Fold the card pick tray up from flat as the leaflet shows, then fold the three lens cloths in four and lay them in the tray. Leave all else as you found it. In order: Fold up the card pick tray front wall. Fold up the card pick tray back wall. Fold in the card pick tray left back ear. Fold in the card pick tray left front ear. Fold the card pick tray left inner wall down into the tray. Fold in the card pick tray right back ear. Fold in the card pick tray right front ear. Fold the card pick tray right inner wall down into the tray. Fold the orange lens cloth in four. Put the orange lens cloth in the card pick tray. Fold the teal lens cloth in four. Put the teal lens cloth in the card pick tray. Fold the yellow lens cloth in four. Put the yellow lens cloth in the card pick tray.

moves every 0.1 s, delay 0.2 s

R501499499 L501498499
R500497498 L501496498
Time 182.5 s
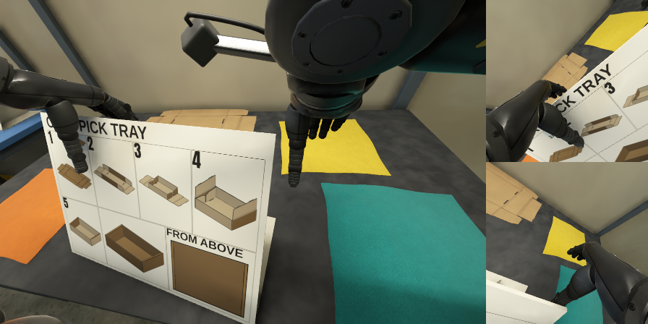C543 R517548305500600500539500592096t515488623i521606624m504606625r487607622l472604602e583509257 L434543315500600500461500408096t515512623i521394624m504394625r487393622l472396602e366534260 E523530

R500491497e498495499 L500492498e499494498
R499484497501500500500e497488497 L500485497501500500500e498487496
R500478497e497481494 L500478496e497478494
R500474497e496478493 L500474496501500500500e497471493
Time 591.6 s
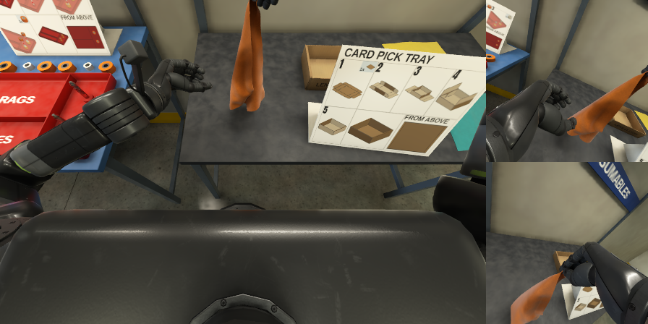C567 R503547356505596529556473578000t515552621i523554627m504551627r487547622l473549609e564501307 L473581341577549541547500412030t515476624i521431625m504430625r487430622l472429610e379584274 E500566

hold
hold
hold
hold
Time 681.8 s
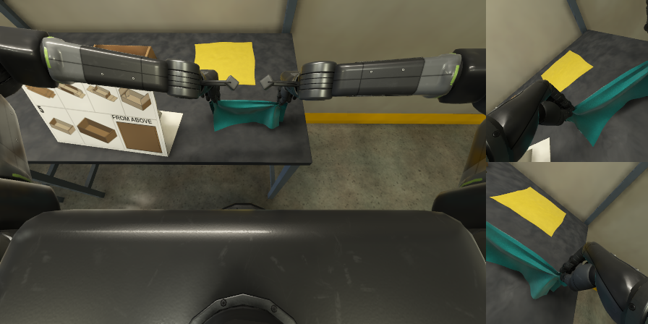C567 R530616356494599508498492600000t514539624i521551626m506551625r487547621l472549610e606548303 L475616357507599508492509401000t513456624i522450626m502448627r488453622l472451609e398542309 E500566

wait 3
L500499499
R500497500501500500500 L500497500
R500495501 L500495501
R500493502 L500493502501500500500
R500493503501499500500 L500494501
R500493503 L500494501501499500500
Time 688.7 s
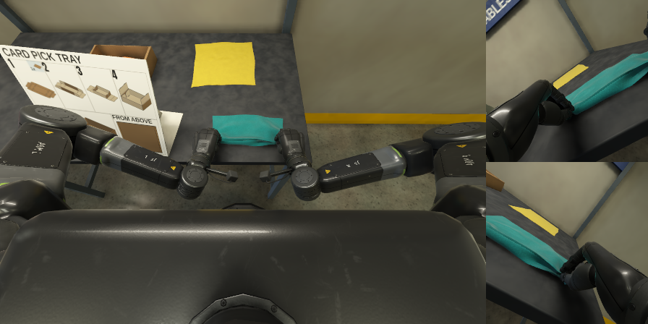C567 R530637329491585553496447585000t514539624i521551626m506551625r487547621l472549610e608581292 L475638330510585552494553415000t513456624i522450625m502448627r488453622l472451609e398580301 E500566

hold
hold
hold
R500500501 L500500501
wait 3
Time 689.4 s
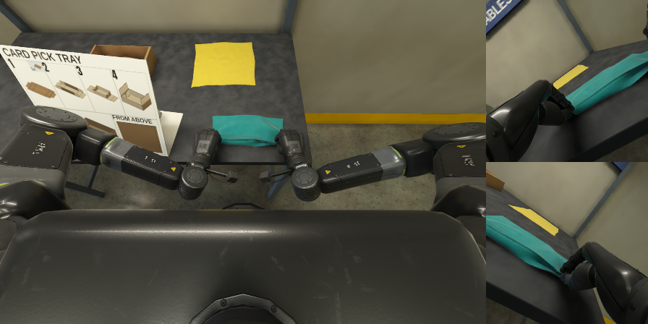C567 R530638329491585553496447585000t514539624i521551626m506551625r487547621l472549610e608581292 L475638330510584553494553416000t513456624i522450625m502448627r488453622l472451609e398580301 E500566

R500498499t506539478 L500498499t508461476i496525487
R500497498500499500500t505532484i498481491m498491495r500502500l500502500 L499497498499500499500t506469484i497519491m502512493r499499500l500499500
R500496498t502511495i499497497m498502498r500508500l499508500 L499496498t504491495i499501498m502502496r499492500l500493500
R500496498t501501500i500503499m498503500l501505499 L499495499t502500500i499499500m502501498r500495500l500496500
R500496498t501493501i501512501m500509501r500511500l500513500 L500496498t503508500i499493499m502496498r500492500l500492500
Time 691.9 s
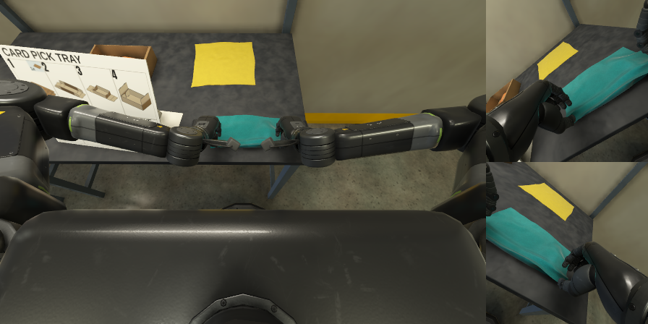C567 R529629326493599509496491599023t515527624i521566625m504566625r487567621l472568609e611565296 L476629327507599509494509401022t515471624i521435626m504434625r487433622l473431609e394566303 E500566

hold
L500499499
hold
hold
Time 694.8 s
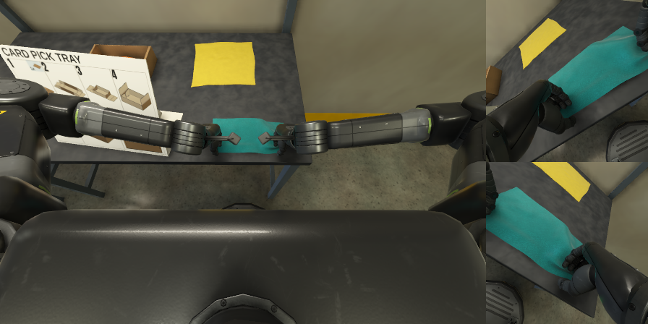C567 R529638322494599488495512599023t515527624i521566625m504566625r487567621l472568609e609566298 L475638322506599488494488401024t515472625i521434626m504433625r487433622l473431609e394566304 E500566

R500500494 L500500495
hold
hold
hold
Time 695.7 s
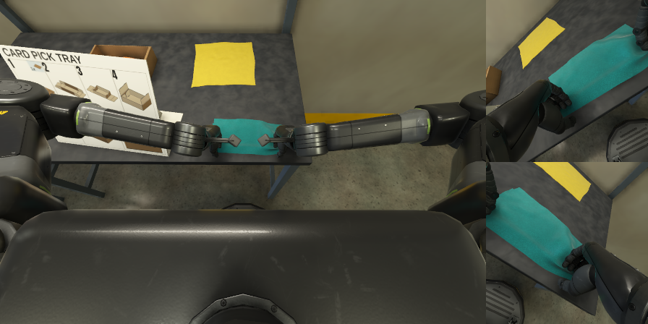C567 R529638322494599488495512599023t515527624i521566625m504566625r487567621l472568609e609566298 L475639322505599487493487401024t515472625i521434626m504433625r487433622l473431609e395566304 E500566

R500498508 L500498508
R500495506 L500495506
R500490504 L500491504
R500484503 L500484503
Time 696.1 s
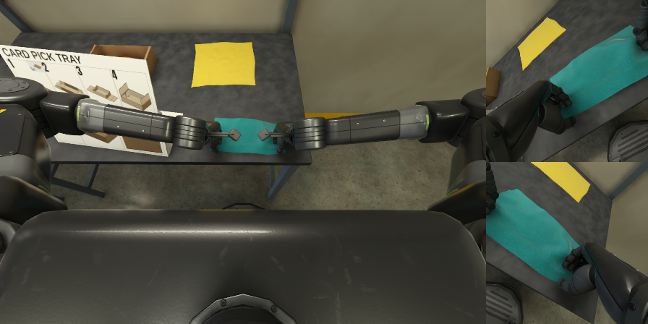C567 R529638325494599488495512599023t515527624i521566625m504566625r487567621l472568609e609565298 L475638325505599487493487401024t515472625i521434626m504433625r487433622l473431609e395565304 E500566

R500477503 L500477503
R500471504501500500500e502483502 L500471504501500500500e497482502
R500470505502500500500e502482502 L500470505502500500500e499481503
R500479503 L500479504
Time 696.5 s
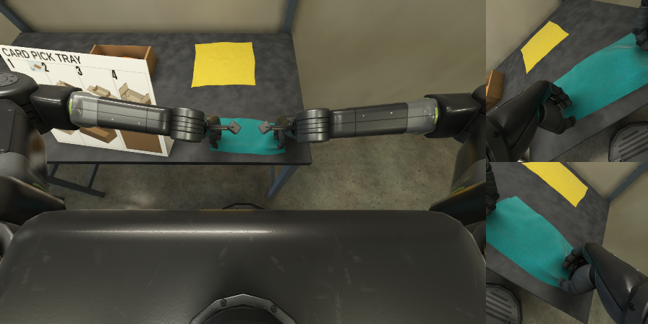C567 R529632327494599488495512599023t515527624i521566625m504566625r487567621l472568609e609562299 L475632327505599487493487401024t515472625i521434626m504433625r487433622l473431609e394563304 E500566

hold
R500498500
hold
hold
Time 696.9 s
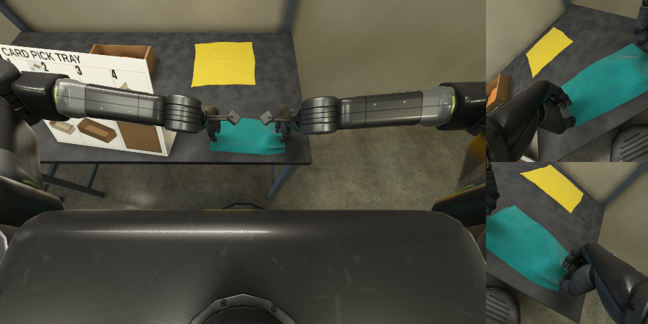C567 R529625328494599489495510599023t515527624i521566625m504566625r487567621l472568609e610557299 L475625328505599489493489401024t515472625i521434626m504433625r487433622l473431609e394557305 E500566

R506495504504495501500t500497500i500503500m500503500r500503500l500504500 L502496503501507500500t500504500i500495500m500496500r500496500l500496500
R513492508508490501500 L504493507502514500500t500508500i500492500m500492500r500492500l500492500
R518489512510486502500l500503500 L506490510503518500500
R518490512510485502500 L506490510502518499500
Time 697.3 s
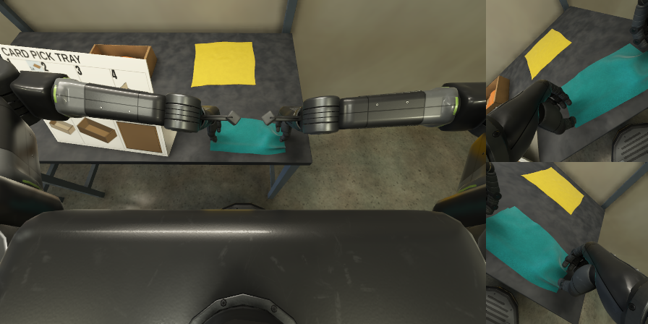C567 R530624329494600492492507599026t515526624i521567625m504567625r487568621l472570609e611557298 L476625329504599489488489401028t515474625i521432626m504431625r487431622l473429609e394557305 E500566

R518489513510485502500 L505490510502518499500
R518490512510486502500 L505490509502518499500e497487498
R518489513511486502500 L508493507503519500500t500506500i500495500m500495500r500495500l500495500
R517490512511486503500 L511496504502519500500
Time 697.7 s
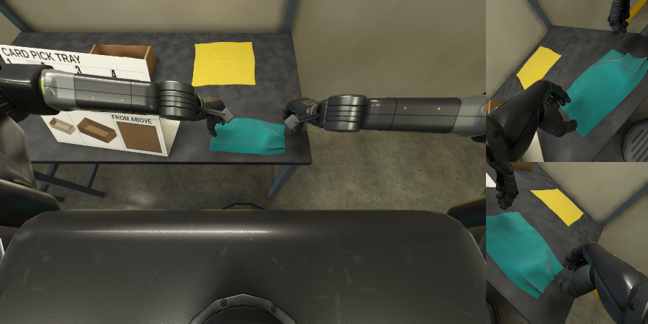C567 R537621335492600504472494596029t515525624i521569625m504569625r487570621l472572609e620554288 L478621334502600491464492407039t515480625i521426626m504426626r487425622l473423609e391553304 E500566

R516493513510486505500 L513498502502519500500
R515497512509486506500 L513497503502518500500
R514499512509486507500 L513498503502518500500i500499500
R513499512509486507500 L512498502502518500500
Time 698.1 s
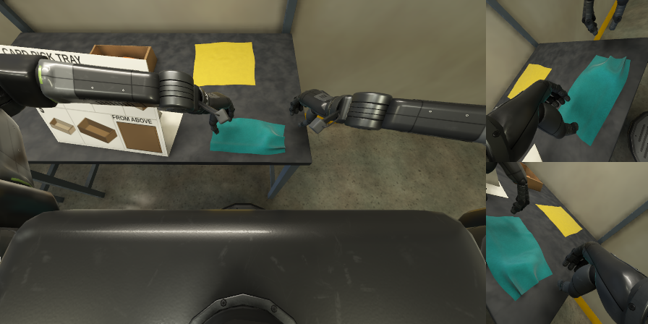C567 R543618341486598515456480587029t515525624i521569625m504569625r487570621l472572609e627552277 L482620336500600493442495419049t514486625i521422626m504421626r487421622l473418609e392550305 E500566

R512498512509486507500 L512498502502518500500
R512498513510485507500 L512498502502518501500e509490507
R513498513510485507500 L512498503502518501500e512490508
R513498514510486507500 L513498502502518500500e513490508
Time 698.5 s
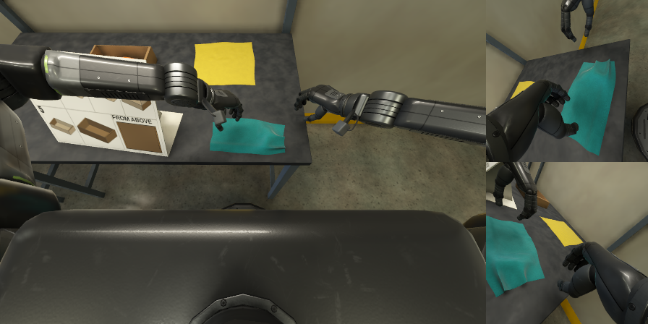C567 R548618346473594523442466574029t515525624i521569625m504569625r487570621l472572609e630551271 L487620337498600496424496435050t514486625i521421626m504421626r487420622l473418609e395548307 E500566

R513498514509486507500 L513501501501518499500
R513499513509486507500e494498512 L513505500501519499500
R512498512509486507500e496506509 L513507499500519499500
R512499511509486506500e496512508 L514507499500520499500
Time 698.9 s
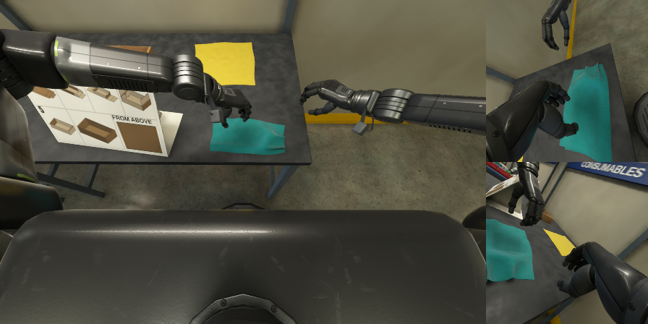C567 R553617352460587528434451557029t515525624i521569625m504569625r487570621l472572609e628545274 L492620338497600499411497455050t514486625i521421626m504421626r487420622l473418609e399544310 E500566

R507499507506491504500e496508508 L515507499500520499500
Re498503504 L514506499501520499500
L514508498501519499500
R498498499500500500500 L512508498501518499500
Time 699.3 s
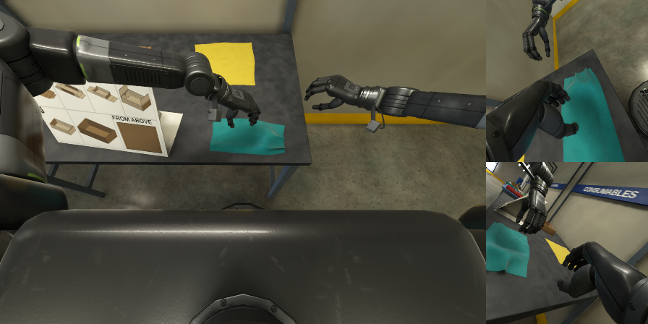C567 R556617355450581530430442541029t515525624i521569625m504569625r487570621l472572609e626548278 L498623338498600499402498480050t514486625i521421626m504421626r487420622l473418609e405546313 E500566

L509514499500513499500
L503520499500506499500
L500517499
hold
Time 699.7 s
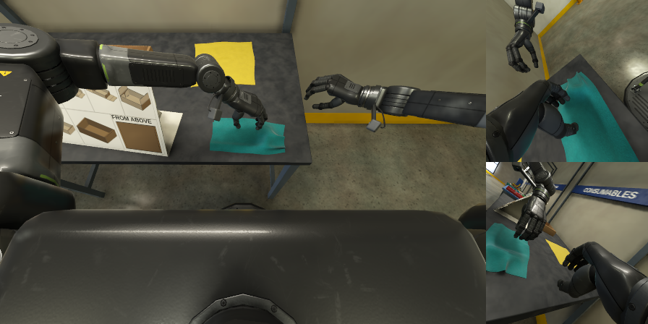C567 R556617355449581530430441541029t515525624i521569625m504569625r487570621l472572609e626547278 L503627338499600500400499500050t514486625i521421626m504421626r487420622l473418609e410552315 E500566

hold
hold
hold
hold
R499498498 L498499500
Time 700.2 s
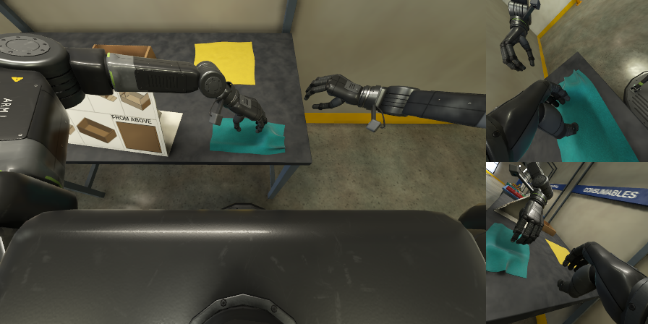C567 R556617355449581530430441541029t515525624i521569625m504569625r487570621l472572609e626547278 L503631338499600500400499501050t514486625i521421626m504421626r487420622l473418609e410555315 E500566

L498498500
L498498499
hold
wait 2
L499507494500501500500t501496500i500502500m500501500r500502500l500502500e501501500
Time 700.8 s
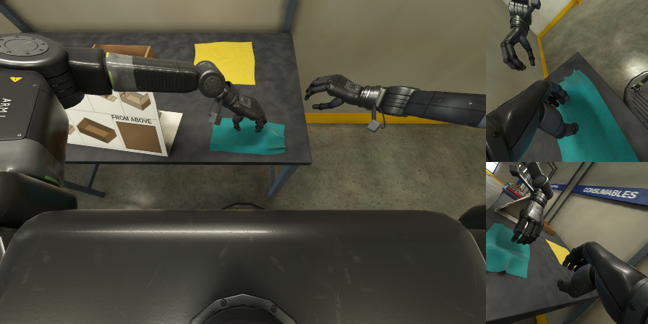C567 R556616355449581530430441541029t515525624i521569625m504569625r487570621l472572609e627547278 L502630338499600500400499501050t514486625i521421626m504421626r487420622l473418609e410555315 E500566

L498515490500502500500t501489498i500506499m500503499e502504500
L498516490t501495499i500503499m500502499
L499511494t500502500i500499500m500501500
L500507497
L499505498
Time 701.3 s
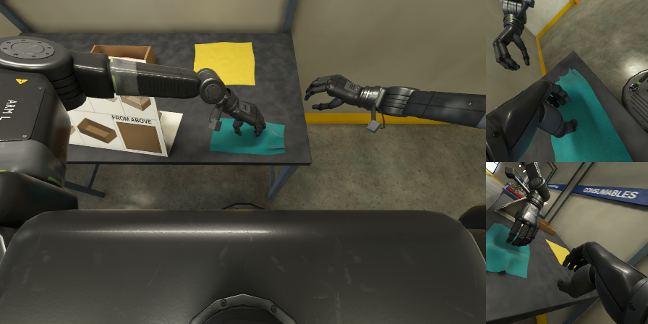C567 R556617355449581530430441541029t515525624i521569625m504569625r487570621l472572609e626547278 L502635335499600500400499502039t515479624i521425625m504423625r487422622l473420609e411557315 E500566

L499503498t500501500
hold
hold
hold
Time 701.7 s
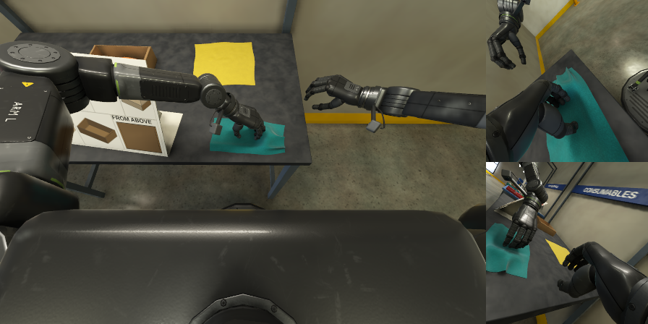C567 R556617355449581529430441541029t515525624i521569625m504569625r487570621l472572609e626547278 L502638335499600500400499502046t515484624i521422625m504423625r487422622l473420609e411558315 E500566

hold
L499500500
L499501500
L499503499
L499503499
L499504499
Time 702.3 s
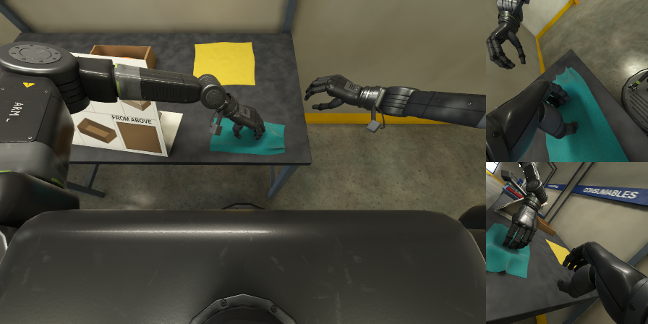C567 R556617355449581530430441541029t515525624i521569625m504569625r487570621l472572609e626547278 L502638335499600500400499502046t515484624i521422625m504423625r487422622l473420609e411559315 E500566

L499503499
L500503499
L499503499
L499503499
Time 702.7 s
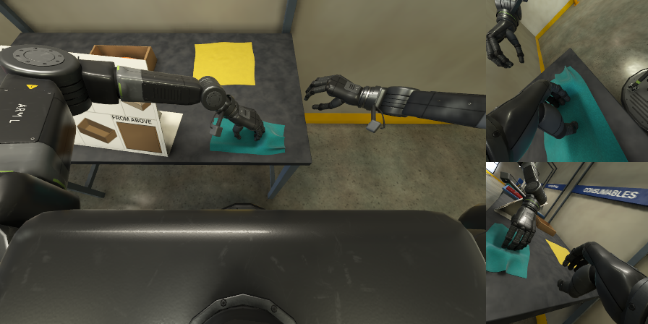C567 R556617355449581530430441541029t515525624i521569625m504569625r487570621l472572609e626547278 L502640335499600500400499502046t515484624i521423625m504423625r487422622l473420609e411560315 E500566

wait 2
L498503499m499498500
L498503499500500500500
Lm499498501
Lm500498501
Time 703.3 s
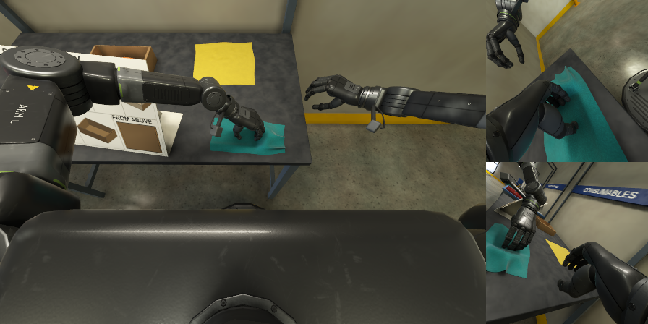C567 R556617355449581530430441541029t515525624i521569625m504569625r487570621l472572609e626547278 L502640335500600500400500502045t515484624i521423625m504423625r487422622l473420609e411560315 E500566

Lt500495500i500504500m500504500r500506500l500504500
L498502499i500505500
Lm500505500r500506500l500504500
Lt500496500i500505500m500504500r500506500l500504500
L498503499t500496500i500505500m500504500r500506500l500505500
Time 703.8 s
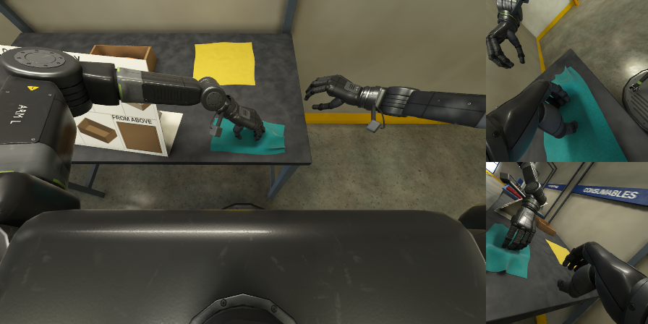C567 R556617355449581530430441541029t515525624i521569625m504569625r487570621l472572609e626547278 L502640335500600500400500502041t515482624i521425625m504425625r487427622l473423609e411560315 E500566

Lt500496500m500504500r500506500
Lt500496500i500505500m500504500r500506500l500505500
Lt500495500i500505500m500504500r500506500l500505500
Lm500504500r500506500l500505500
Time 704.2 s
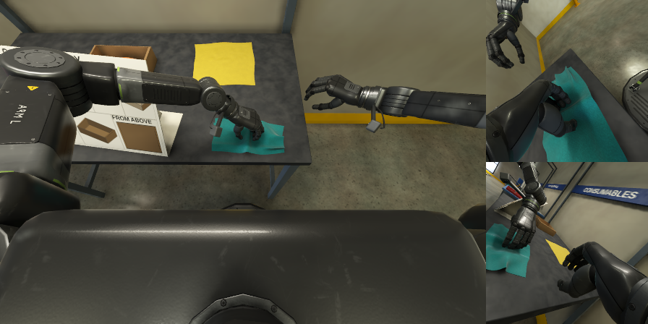C567 R556617355449581530430441541029t515525624i521569625m504569625r487570621l472572609e626547278 L502640335500600500400500502033t515479624i521430625m504430625r487434622l473428609e411560315 E500566

Lt500495500i500505500m500504500r500506500l500505500
L498502499t501495500i500504500m500504500r500506500l500505500
Lt501494500i500504500m500504500r500506499l500505500
Lt501494500i500505500m500504500r500506499l500505500
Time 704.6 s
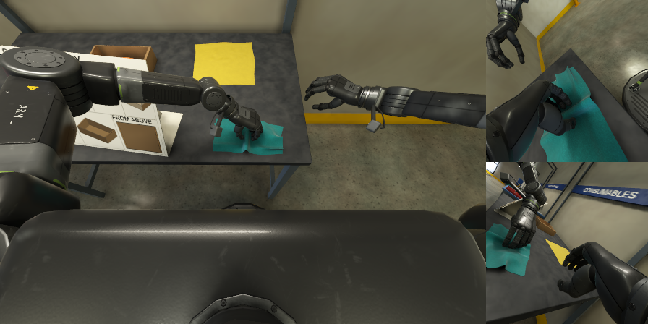C567 R556617355449581530430441541029t515525624i521569625m504569625r487570621l472572609e626547278 L502640335500600500400500502025t514475624i521435625m504435625r487441622l472434609e411560315 E500566

L498503499t500494500m500504500r500506500l500505500
Lt500494500i500505500m500504500r500505500l500505500
Lt500493499i500505500m500504500r500505500l500505500
Lt500492499i500505500m500505500l500505500
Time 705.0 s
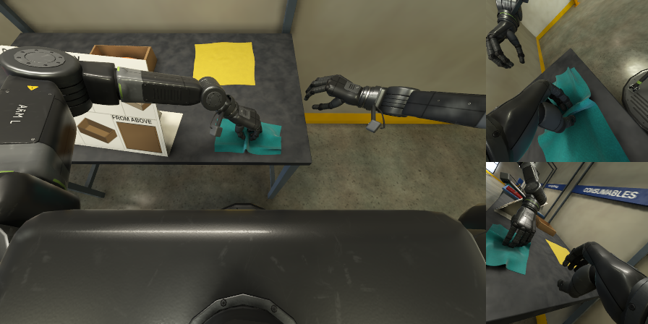C567 R556617355449581530430441541029t515525624i521569625m504569625r487570621l472572609e626547278 L502640335500600500400500502014t515470625i521440625m504440625r487448622l472441609e411560315 E500566

L498502499t501493500i500506500l500506500
Lt500493500i500506500m500505500l500506500
Lt500498499i500507499m501506500
L498503498i500508498m501507499
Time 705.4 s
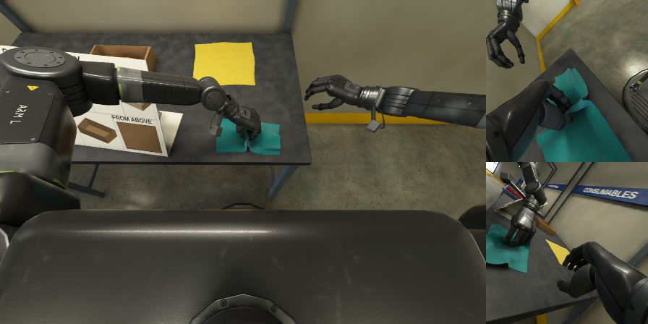C567 R556617355449581530430441541029t515525624i521569625m504569625r487570621l472572609e626547278 L503640335500600500400500502006t515465625i521444626m503443626r487453622l472447609e411560315 E500566

Lt500500499m500507499
L498503498t500496499i500503499m500504499
Lt502480493i499509496m500504497
L497503499t504464484i498517492m501507495
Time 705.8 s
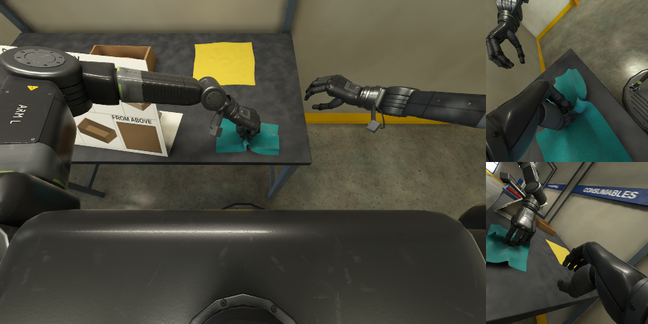C567 R556617355449581530430441541029t515525624i521569625m504569625r487570621l472572609e626547278 L503640335500600500400500502002t515467625i521450625m504449626r487453622l472451609e411560315 E500566

Lt506454475i497524488m501511494
Lm501511494
hold
Lt506456475i497525487m503512494
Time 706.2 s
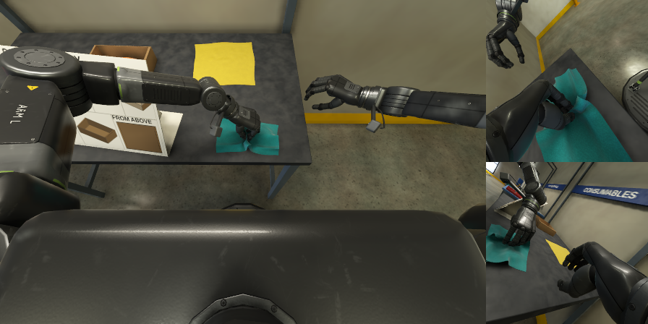C567 R556617355449581530430441541029t515525624i521569625m504569625r487570621l472572609e626547278 L502640335500600500400500502000t515464625i521450626m503449625r487453622l472451609e411560315 E500566

hold
hold
hold
L499499499
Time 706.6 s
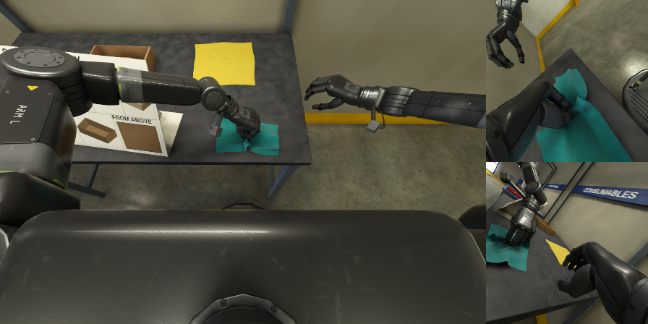C567 R556617355449581530430441541029t515525624i521569625m504569625r487570621l472572609e626547278 L502640335500600500400500502000t515463625i521450626m504449625r487453622l472451609e411560315 E500566

L498496499
L497493499
L496490499m500513493
L496487499
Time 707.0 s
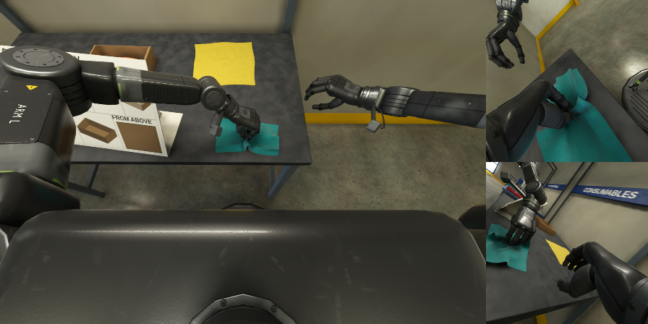C567 R556617355449581529430441541029t515525624i521569625m504569625r487570621l472572609e626547278 L502639335500600500400500502000t515463625i521450626m505449626r487453622l472451609e411560315 E500566

L496484500
L496480501
L497478501
L497477501
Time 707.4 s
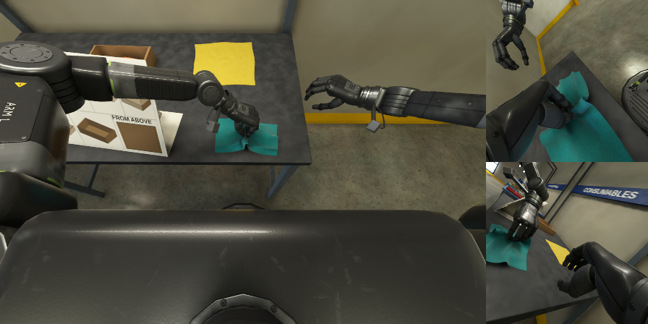C567 R556617355449581530430441541029t515525624i521569625m504569625r487570621l472572609e626547278 L501634335500600500400500502000t515463625i521450626m503449626r487453622l472451609e409558314 E500566

L496477501e495486499
L496476501e496486499
L498475501499500500500e496486499
L499473501e499487500
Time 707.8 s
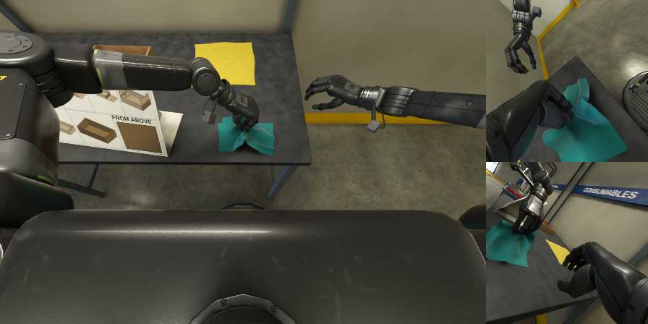C567 R556617355449581530430441541029t515525624i521569625m504569625r487570621l472572609e626547278 L500626336500600500400500502000t515463625i521450626m503449626r487453622l472451609e407553314 E500566

L500471501e499486500
L500470501e498485499
L500470501
L500471501
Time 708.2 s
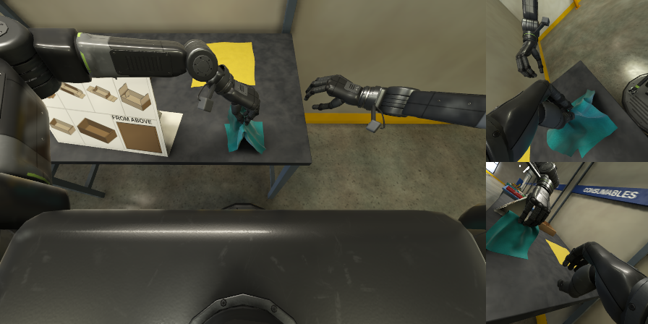C567 R556617355449581529430441541029t515525624i521569625m504569625r487570621l472572609e626547278 L500616336500600499400500502000t515463625i521450626m503449626r487453622l472451609e406548313 E500566

L499471501
L499470501
L499470501
L500472500e500486499
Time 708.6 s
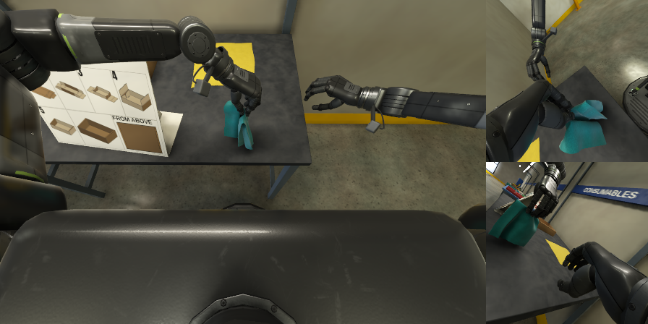C567 R556617355449581529430441541029t515525624i521569625m504569625r487570621l472572609e626548278 L500605337500600499400500502000t515463625i521450626m503449626r487453622l472451609e405543313 E500566

L500481500e500489499
Le501495500
hold
hold
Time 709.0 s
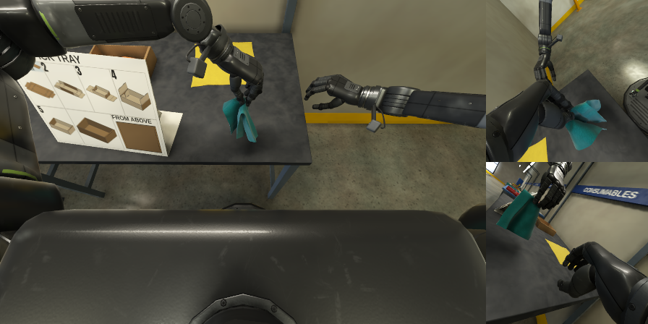C567 R556617355449581530430441541029t515525624i521569625m504569625r487570621l472572609e627547278 L500596337500600500400500502000t515463625i521450626m503449626r487453622l472451609e405538312 E500566

hold
hold
hold
hold
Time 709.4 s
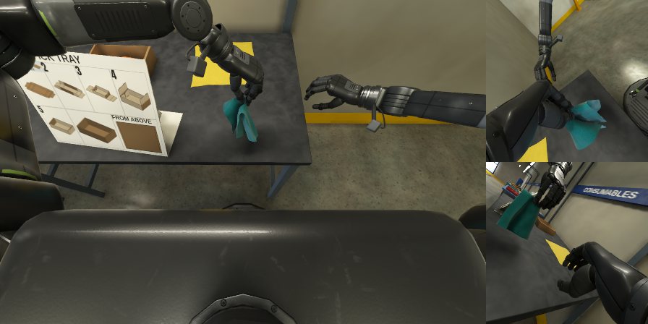C567 R556616355449581530430441541029t515525624i521569625m504569625r487570621l472572609e627547278 L500595337500600499400500502000t515463625i521450626m503449626r487453622l472451609e405537312 E500566

hold
hold
hold
hold
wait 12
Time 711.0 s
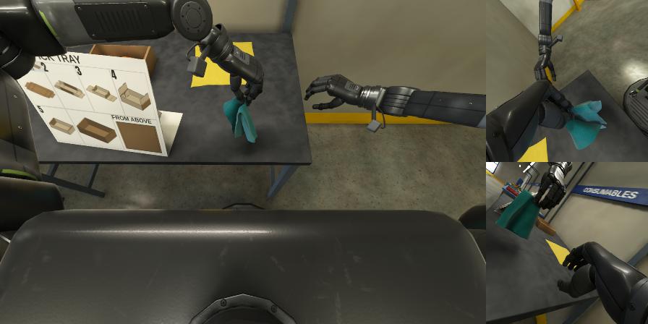C567 R556616355449581530430441541029t515525624i521569625m504569625r487570621l472572609e627547278 L500596337500600499400500502000t515463625i521450626m503449626r487453622l472451609e405537312 E500566

hold
hold
hold
hold
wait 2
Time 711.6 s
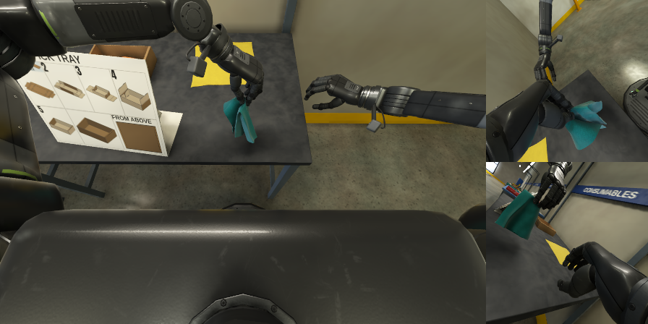C567 R556616355449581530430441541029t515525624i521569625m504569625r487570621l472572609e627547278 L500596337500600499400500502000t515463625i521450626m503449626r487453622l472451609e405537312 E500566

hold
hold
hold
hold
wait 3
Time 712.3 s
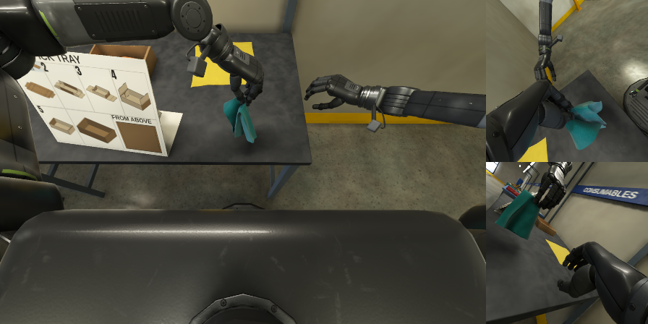C567 R556616355449581530430441541029t515525624i521569625m504569625r487570621l472572609e627547278 L500596337500600499400500502000t515463625i521450626m503449626r487453622l472451609e405537312 E500566

hold
hold
hold
hold
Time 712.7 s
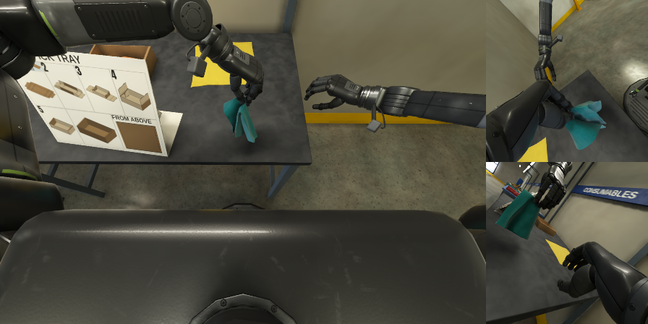C567 R556616355449581530430441541029t515525624i521569625m504569625r487570621l472572609e627547278 L500596337500600499400500502000t515463625i521450626m503449626r487453622l472451609e405537312 E500566

hold
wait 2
R505496499 L497497510501500500500
R511493499e504500492 L495494522
R516491499500500499500e505501490 L494493530501500501500
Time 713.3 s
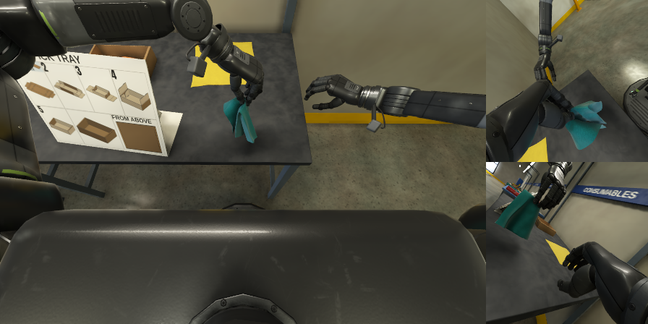C567 R556616355449581530430441541029t515525624i521569625m504569625r487570621l472572609e627547278 L500596337500600499400500502000t515463625i521450626m503449626r487453622l472451609e405537312 E500566

R516491499e505501489 L494494530
R516490499500500499500e505501488 L494495529
R516491499499500499500e504501491 L494498528500500501500
R516491499e503500493 L494501528500500502500
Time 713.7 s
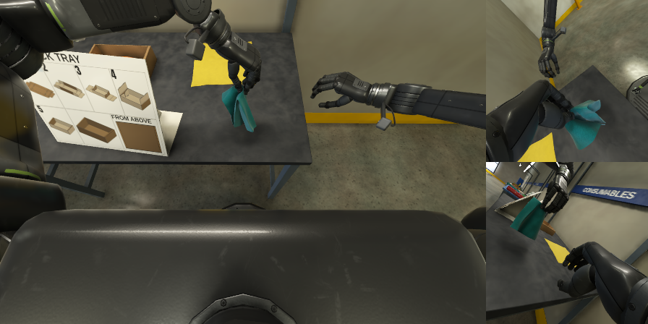C567 R561614355450581529430442541029t515525624i521569625m504569625r487570621l472572609e628547274 L499594348499600500400499502000t515463625i521450626m503449626r487453622l472451609e407539314 E500566

R515491499500500499500e503498493 L495502529
R515490500500500499500e503499492 L495504535501500502500
R516492499e503501492 L496509536501500502500
R516491499499499498500e503500492 L499512524501500503500
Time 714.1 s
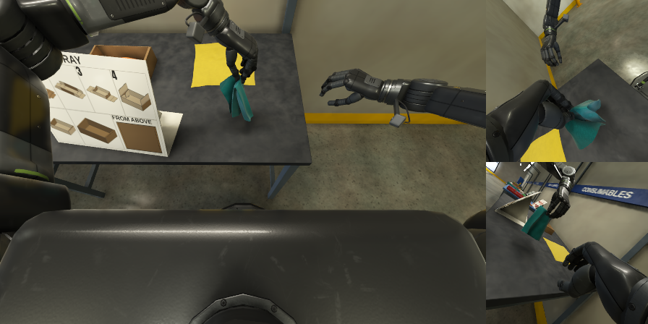C567 R568611355451582529429443542029t515525624i521569625m504569625r487570621l472572609e630547270 L497594359497600500400497502000t515463625i521450626m503449626r487453622l472451609e412541316 E500566

R515492498e502498494 L502512507501500503500
R514492497499499498500 L503512495501500503500
R513493497499499498500 L504511491501500502500
R514494498499499498500 L506512488500500502500
